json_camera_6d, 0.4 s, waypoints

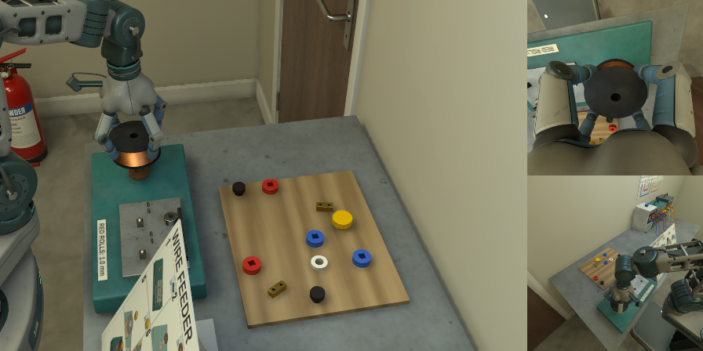R -258 -71 1283, -3 74 67, 67 -48 56, 84, tips 0 -50 157, 52 0 157, 0 52 157, -51 0 157. Base. Camera 959, 2 -74 -67
{"arm": {"position": [-0.258, -0.071, 1.283], "rotation": [-0.740, -0.465, 0.485, 0.672, -0.484, 0.561], "gripper": 0.084, "thumb": [0.000, -0.050, 0.157], "index": [0.052, 0.000, 0.157], "middle": [0.000, 0.052, 0.157], "ring": [-0.051, 0.000, 0.157]}, "base": [0.000, 0.000, 0.000]}

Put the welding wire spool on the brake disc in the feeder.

{"arm": {"position": [-0.258, -0.069, 1.285], "rotation": [-0.740, -0.465, 0.485, 0.672, -0.485, 0.560], "gripper": 0.069, "thumb": [0.000, -0.021, 0.148], "index": [0.009, 0.000, 0.141], "middle": [0.000, 0.008, 0.141], "ring": [-0.008, 0.000, 0.141]}, "base": [0.000, 0.000, 0.000]}
